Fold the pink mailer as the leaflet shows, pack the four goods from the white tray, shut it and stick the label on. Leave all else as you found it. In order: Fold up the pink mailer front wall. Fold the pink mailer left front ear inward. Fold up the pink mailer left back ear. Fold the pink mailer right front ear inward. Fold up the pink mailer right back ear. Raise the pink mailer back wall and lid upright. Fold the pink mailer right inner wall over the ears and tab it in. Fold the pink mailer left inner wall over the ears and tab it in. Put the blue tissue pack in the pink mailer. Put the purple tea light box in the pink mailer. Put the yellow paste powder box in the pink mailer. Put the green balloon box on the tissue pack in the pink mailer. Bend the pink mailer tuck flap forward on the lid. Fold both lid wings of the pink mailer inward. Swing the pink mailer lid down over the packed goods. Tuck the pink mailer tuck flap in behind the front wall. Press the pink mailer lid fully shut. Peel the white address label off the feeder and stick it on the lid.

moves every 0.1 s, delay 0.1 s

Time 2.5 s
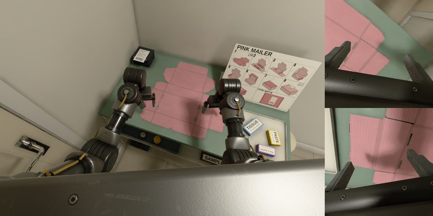C560 R570686351500600500400500492110e567638274 L474671349500600500400500492110e449631277

hold
B500500494
B500500479
R501500500 L501500500 B500500463
B500500456
R502500499 B500500463
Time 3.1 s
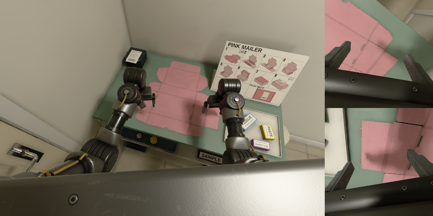C560 R570686351500600500400500492110e567638275 L474671349500600500400500492110e449631276

B500500480
B507500495
R496499501 L496500500 B522500502
B536500502
B543500501
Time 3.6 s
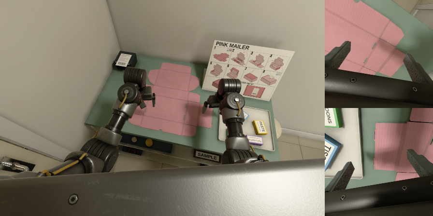C560 R570686353500600501400500492110e567638274 L474670351500600501400500492110e450631278

B540500501
L501500500 B529500500
B512500500
hold
hold
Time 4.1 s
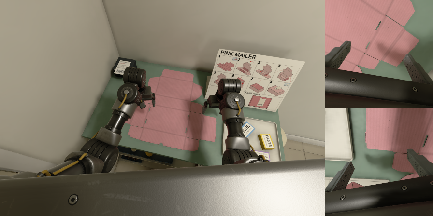C561 R570687349500600499400500492110e567638270 L474672347500600499400500492110e449631274

hold
hold
hold
hold
hold
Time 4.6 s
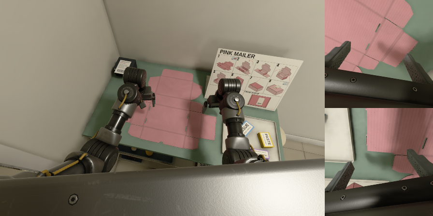C561 R570687350500600500400500492110e567638272 L474671349500600499400500492110e449631276

hold
hold
hold
hold
L500498503501501501500
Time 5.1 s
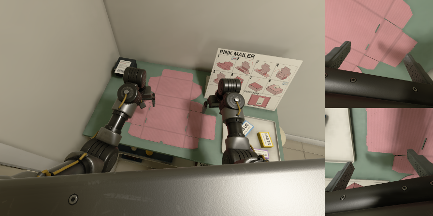C561 R570687351500600500400500492110e567638274 L474671349500600500400500492110e449631277

L501492508505503502500
L504485516511506504500
L508479524516510506500
L514473530520514508500
L520467532523518509500
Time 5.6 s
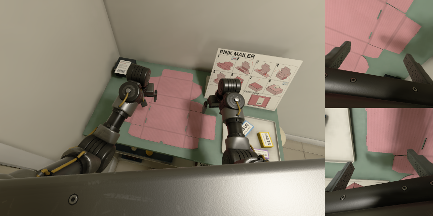C560 R570686351500600500400500492110e567638274 L476665357494599516400493502110e446630280

L528463529526521508500
L536462521527525508500
L543466510527529507500
L548474497524533507500e473486519
L548487482520536507500e471484519
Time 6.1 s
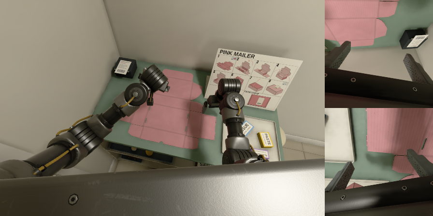C560 R570686351500600500400500492110e567638274 L492647367496581559411471534110e435624289

L542501467514537507500e470482518
L533516452508538508500e469482516
L520529442502537509500e469481514
L504539435497534510500e470482512
L489544434493530511500e471483509
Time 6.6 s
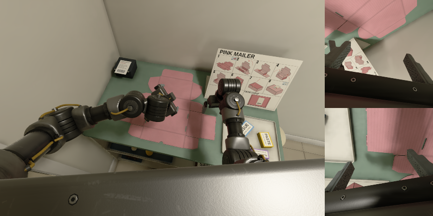C560 R570687351500600500400500492110e567638274 L509653347526571566450452572110e421615299

L476545435491526511500e473483507
L468541441489522512500e476484506
L464535449489517511500e480486505
L465528458490513510500e485488504
L472520469492509508500e489491503
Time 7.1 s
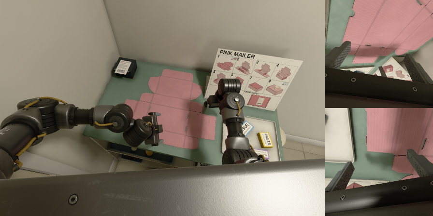C560 R570687351500600500400500492110e567638274 L496672318533585542490459591110e408606302

L482512482494505505500e494494502
L492506491e498497502
Le500499501
hold
hold
hold
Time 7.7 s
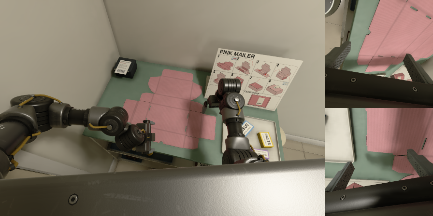C560 R570686351500600500400500492110e567638274 L490676311530589534498465594110e404604303

hold
R498497502
R494493506502500499500
R489487512504499498500
R484481517506499497500
R478475522508498496500
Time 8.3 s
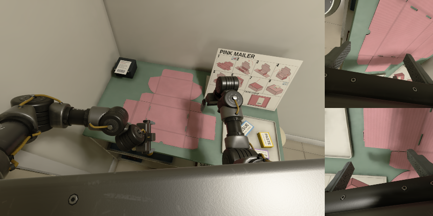C560 R567683354502600503400502492110e567637275 L490676312530589534498465594110e405604303

R473469527510497496500
R468463532513495495500
R463458536516493495500
R457453538519490494500
R452450538522487494500
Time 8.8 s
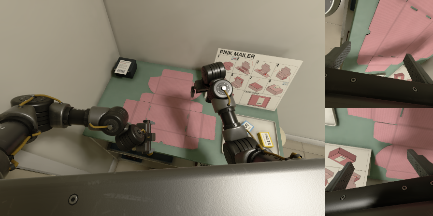C560 R551666369509596525402513485110e568634282 L490676311530589534498465594110e405604303

R447449535523485495500
R442450528524483496500
R438454521524480497500
R437462515523478497500
R438473511522475498500e518476528
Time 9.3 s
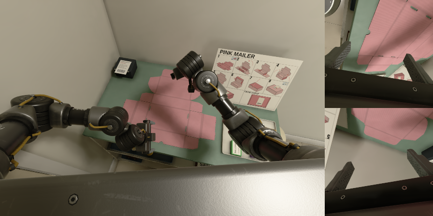C560 R524642383503578562410530467110e574626296 L490676311530589534498465594110e405604303

R443486507519473498500e522474528
R450500500515471499500e524473525
R459513493510471499500e524473522
R471523485505472498500e525472519
R483531480500474497500e525472517
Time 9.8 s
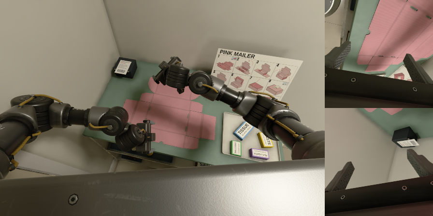C561 R499640383473560576433545441110e584613310 L490676311530589534498465594110e405604303

R495537476496476497500e525472515
R506540475493479496500e524473513
R516540475491482496500e522474511
R522537477490486495500e519477508
R525533479490489495500e517479506
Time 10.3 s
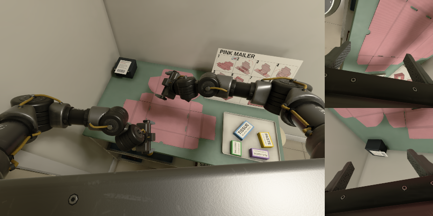C560 R500658372453567557461542418110e595600317 L490676311530589534498465594110e405604303

R524527481491492496500e513482505
R522521484492494497500e511485504
R517515488494496497500e508489503
R512510493496498498500e505493502
R505505497498499499500e502497501
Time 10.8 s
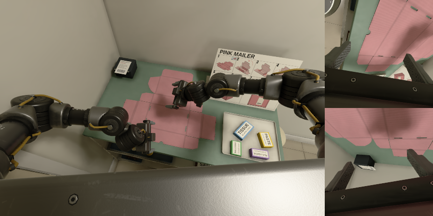C560 R511669364452577542473533410110e601592320 L490676311530589534498465594110e404604303

R501501499
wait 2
R500499500
hold
R500500500500500500490 L500499500500500500460
R500500500494499497500 L498491499497502504460e514484518
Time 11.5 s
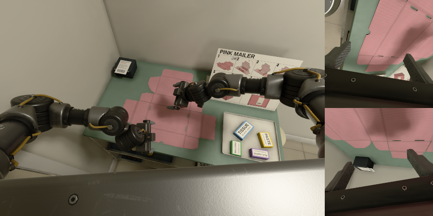C560 R511670363452577541474532409110e602591320 L490676311530589534498465594110e405604303

R500501500486499493500 L493479498492505509460e530464535
R500500502480499490500 L487471499488507515460e542444547
R501502502476499487500 L479475499481510523460e550428548
R501500501475499486500 L475481499476512527460e553422541
R501499500483500490500 L480488499482508520460e537445524
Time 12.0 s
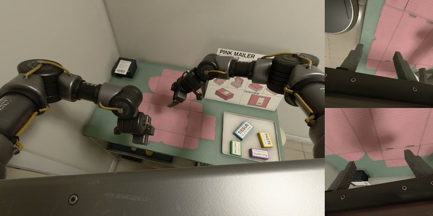C561 R511670364464592517479509403100e591584327 L484667310512598513515486598056e418585318

R501499499492500495500 L490494499491504510460
L497498498497501503466
hold
hold
hold
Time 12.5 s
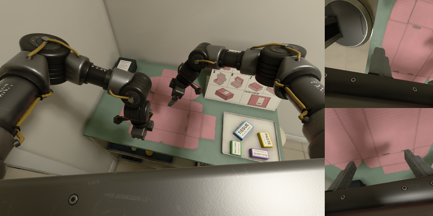C560 R512670364470595506479500402100e581580331 L481664310500600500521500598000e427571325

hold
hold
hold
hold
hold
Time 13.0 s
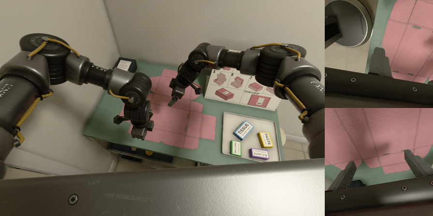C560 R512670364470595506479500402100e581580331 L481664310500600500521500598000e427571325

R500502500 L500502500
R500507500e501508500 L500507500e500508500
R500515499e501516500 L500515500e500516500
R500523499e501523500 L500523500e500524500
R500528501e499526499 L500528500e500527499
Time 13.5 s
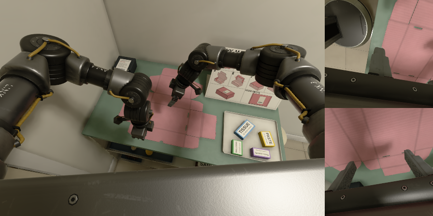C560 R512670364470595506479500402100e581579331 L481665310500600500521500598000e427570325

R500530501e498527499 L500530500e500528499
R499526500e500525499 L500526500e500525499
R499522500e501523500 L500523500e500523500
R500521500e501523500 L500522499e500523500
R500523500e501523500 L499523500e500523500
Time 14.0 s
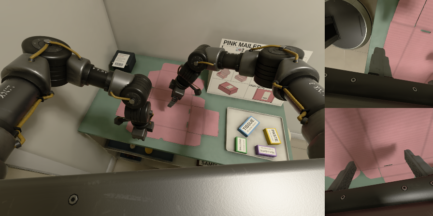C560 R512672364470595506479500402100e581580331 L481666310500600500521500598000e428571324

R500521500e501522500 L500521500e500522500
R500516500e502519501 L500516500e500518501
R500508500 L500508500
hold
hold
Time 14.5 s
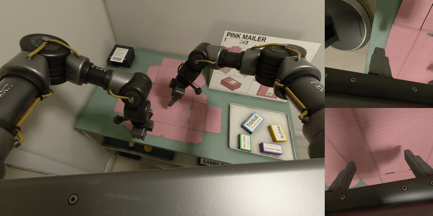C561 R512670364470595506479500402100e582580331 L481664310500600500521500598000e427571324

hold
hold
hold
R500514500 L500521499
R500527500 L500538499501500500500
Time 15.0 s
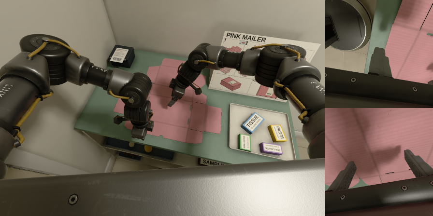C560 R512671364470595506479500402100e581580331 L481665310500600500521500598000e427571325

R500530499500500501500 L499534499
R500523500
R500517500
R500514499
R500514499
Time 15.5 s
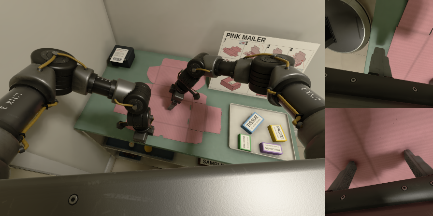C560 R511681365469595507479500402099e579587330 L480675310500600501521499598000e427580323

R500514499500500499500
hold
hold
hold
hold
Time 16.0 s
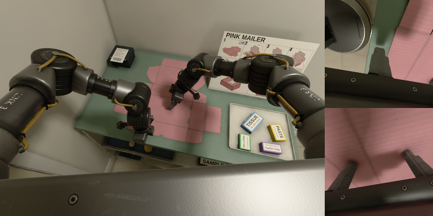C560 R511681365469595507479500402099e578587330 L480675310500600501521499598000e428580323

hold
L500501504
hold
L500501504
hold
hold
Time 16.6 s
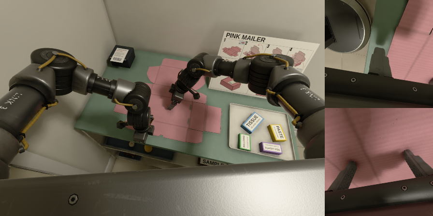C560 R512681365469595507479500402099e578587330 L480675311500600501521499598000e428580323

hold
R500516499 L501509504
R500517499 L501517507
L501520507
L500515507
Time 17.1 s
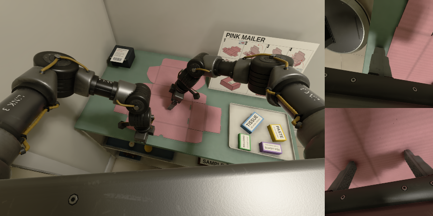C560 R511681365469595507479500402099e578587330 L481679312500600501521499598000e428582323

L501509507
L502503510
L503502513
L503502514
hold
